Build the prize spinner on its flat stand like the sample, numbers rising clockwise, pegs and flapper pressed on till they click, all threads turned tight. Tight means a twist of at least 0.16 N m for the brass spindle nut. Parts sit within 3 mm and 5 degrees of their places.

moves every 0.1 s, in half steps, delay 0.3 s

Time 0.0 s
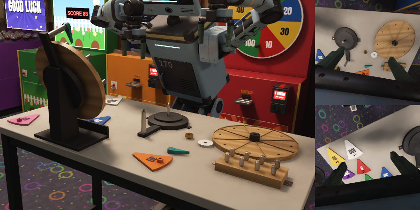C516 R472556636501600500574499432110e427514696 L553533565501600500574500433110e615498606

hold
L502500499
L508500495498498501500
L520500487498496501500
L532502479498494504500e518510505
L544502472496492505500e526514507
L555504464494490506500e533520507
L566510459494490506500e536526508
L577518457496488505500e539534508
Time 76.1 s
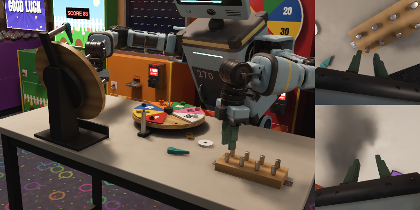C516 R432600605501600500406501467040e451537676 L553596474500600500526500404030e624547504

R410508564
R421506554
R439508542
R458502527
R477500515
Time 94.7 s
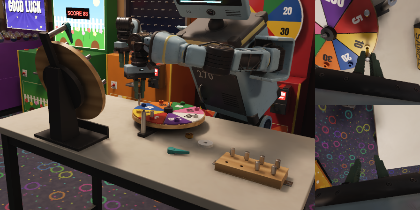C516 R459577681501600499450500413034e482549748 L484587568501600499406500466013e552542534

L501510502
L499522503
L499524503
L500520500
L498518501498500501500
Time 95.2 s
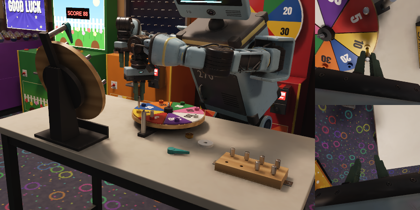C516 R459576681501600499450500413034e482549748 L483589568500600500406500467013e552543534

L497520502
L498520504
L499522503e500506500
L498520501e502504499
L498522501
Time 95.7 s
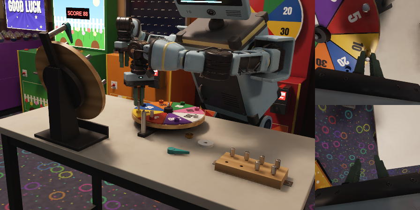C516 R459576681501600499450500413034e482549748 L483595569500600499406500467013e552546535

L498528501
L497528499
hold
hold
L498504501
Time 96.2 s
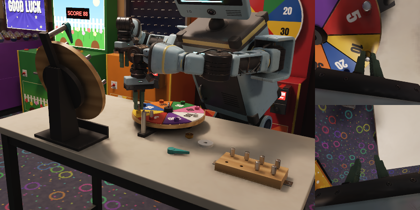C516 R459577681501600499450500413034e483549748 L483599569500600499406500467013e552547535

L498494501
L499492498
hold
hold
hold
L498496501500500500513
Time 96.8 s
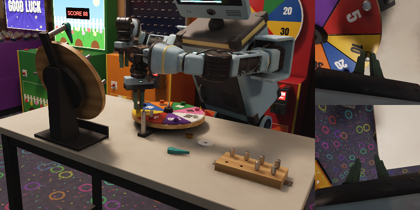C516 R459577681501600499450500413034e482549748 L483599569500600499406500467013e552547535

hold
L500500500
hold
hold
hold
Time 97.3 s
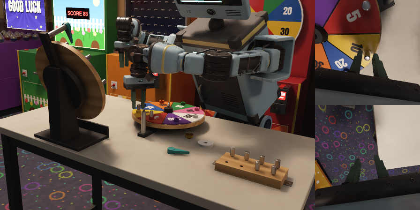C516 R459576681501600499450500413034e482549748 L483598569500600499406500467026e552547535

L500496500
L500478500
L504458495500496500504
L525458469500486500500
L550472438500472500500e554484443
L570490413500464500500e574492427
L579502405500460500500e589502425
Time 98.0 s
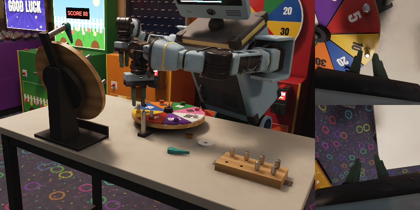C516 R459577681501600499450500413034e482549748 L483593569500600499406500466026e552545534

L583508400500460500500e595506430
L583506400500460500500
L581508401502460499500
L581508401501458497500
L583506400499458498500e600502466
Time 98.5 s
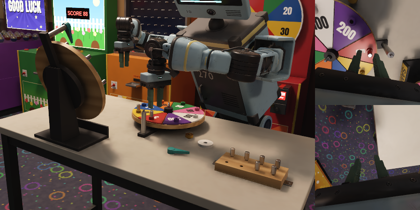C516 R459576681501600499450500413034e483549748 L502590546499600499422499437030e572543516

L583506400500460500500e600500473
L581506401500460500500e595502481
L581508401500460500500e588504488
L581508401500460500500e587504494
L583508400499460498500e575504498
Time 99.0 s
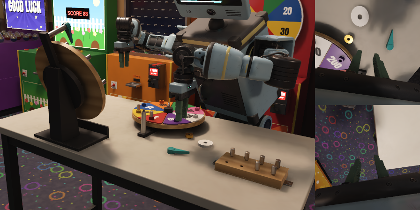C516 R459577681501600499450500413034e482549748 L524592519500600499452499412030e600545505

L584508402499460498500e573502502
L582506403500458500500
L583506400500458500500
L581506401500460500500
L578512408500462500500
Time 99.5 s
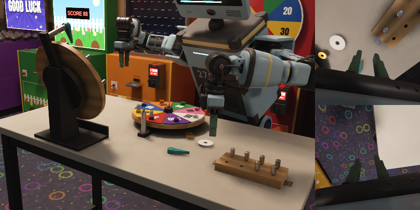C516 R459577681501600499450500413034e482550748 L547594492500600499488499401030e623546504

L569514416500466500500e525498505
L548528442499474498500
L525540469497484499500
L510544489497492499500
L502534496500498500470
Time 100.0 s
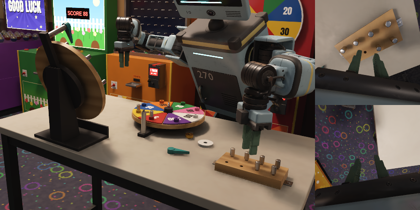C516 R459576681501600499450500413034e482550748 L568597466500600500525500403030e634547506

L500520500500500500500
hold
hold
hold
hold
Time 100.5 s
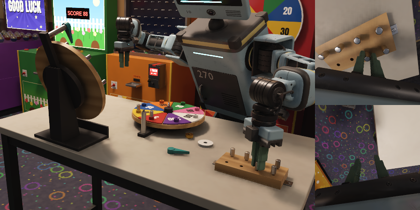C516 R459577681501600499450500413034e482549748 L572606462500600500533500406016e635550506

L500480500
L497456502
L492438513500498500500
L481430529500494500500
L460442560500492500500
L443460588500492500500e486484497
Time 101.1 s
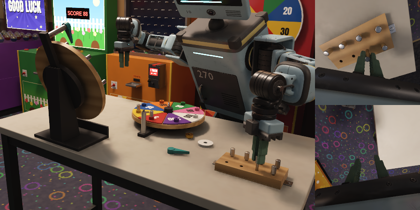C516 R459576681501600499450500413034e482549748 L571600463500600499533499406012e635549506

L434478600502492499500e472486494
L431490603503490501500e468494495
L430500605503490501500e460502493
L430502605500490500500e448496493
L432502604500490500500
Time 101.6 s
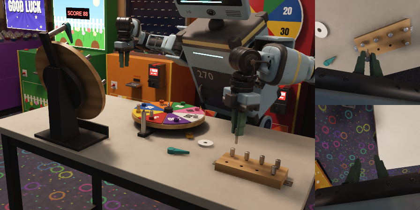C516 R459577681501600499450500413034e482549748 L558588483500600499540499409012e632544505

L430496605501490502500
L433504606503490501500
L432500604503490501500
L431500603500490500500e413494509
L432500604500492500500e410486516
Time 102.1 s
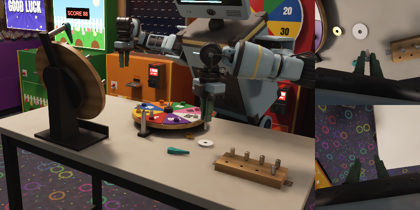C516 R459577681501600499450500413034e482549748 L539588512500600499549499413012e617544504

L432500604501492502500
L432500604501490502500
L432502604502490499500
L430500605502490499500
L431500607501490502500e405490555
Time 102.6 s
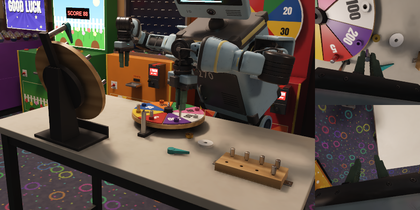C516 R459576681501600499450500413034e482549748 L521588541500600499557499418012e593542507

L433500606501490502500
L434500603501490502500
L434502600501492502500
L440500592500492500500
L449500579500492500500e444492568
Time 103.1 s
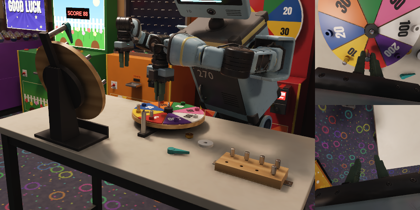C516 R459576681501600499450500413034e483549748 L502589570501600500565499424012e565541521

L463500557
L478498536499498503500
L488498518
L496500505
hold
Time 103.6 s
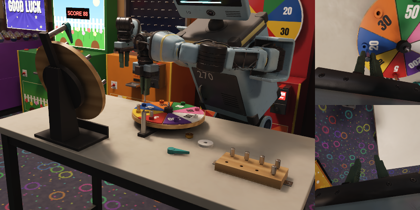C516 R459577681501600499450500413034e482550748 L489589590501600499569499428012e547541540

hold
L503512501
L504522499
L502524499
L500520500
L499520498
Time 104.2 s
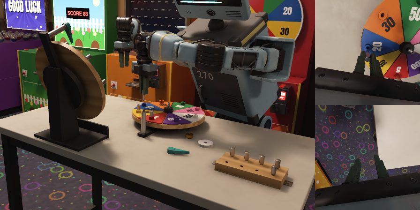C516 R459576681501600499450500413034e482550748 L488589592500600499570500428012e546541542

L498522497
L498522497
L498522497
L498520497
L501522497
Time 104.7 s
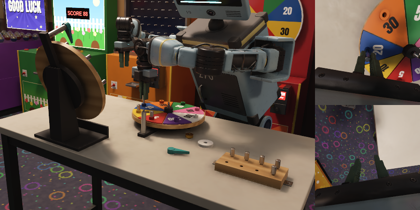C516 R459576681501600499450500413034e482550748 L488595592500600500569500428012e546544542

L501526497
L501526497
hold
hold
L501506497
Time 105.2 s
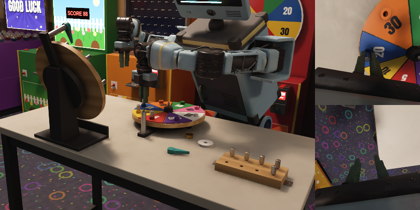C516 R459577681501600499450500413034e482550748 L488599592500600499569500428012e546546542

L501496497
L501494497
hold
hold
L500498500500500500514
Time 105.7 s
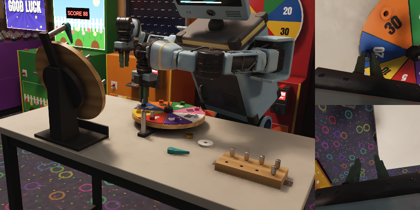C516 R459577681501600499450500413034e482550748 L487599592500600499569500428012e546546542

hold
hold
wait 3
L500488500e503486498
L500466500
L512458482500500500504
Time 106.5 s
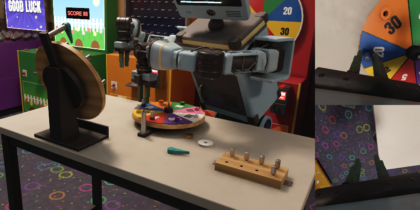C516 R459576681501600499450500413034e482550748 L487598592500600499569500428026e546546542

L533464452
L554478422
L566494404e576500415
L571504396e583500419
L571506394e593506423
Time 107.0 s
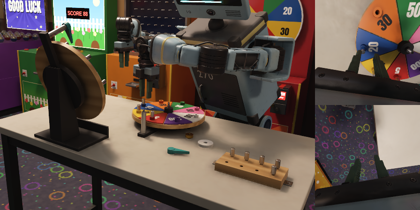C516 R459577681501600499450500413034e482550748 L491591587500600499569500428030e550542537

L572506395e597508432
L572508395e602506440
L571504394
L572510395
L572506395
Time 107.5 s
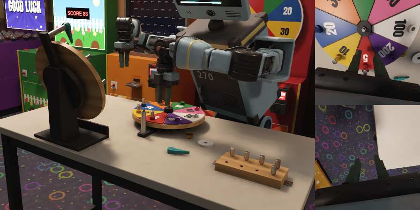C516 R459577681501600499450500413034e482550748 L510591559500600500569500428030e574543516

L572504395
L572506395e599502483
L572506395e594496491
L572504395
L572506395
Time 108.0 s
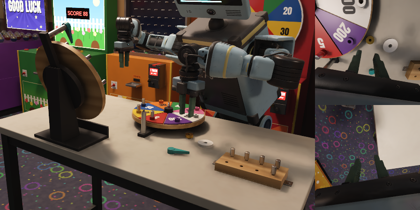C516 R459577681501600499450500413034e483549748 L530592530500600500569500428030e602545505

L572508395
L572506395
L572504395497498499500
L572506395
L572506398e536496508
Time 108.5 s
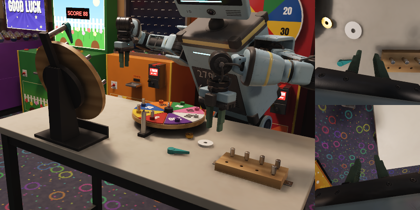C516 R459577681501600499450500413034e483549748 L549594502500600500569501428030e626546504

L571506396e529494507
L570506399e518500505
L566510407e508498502
L552522426e500506500
L530534454e497512499
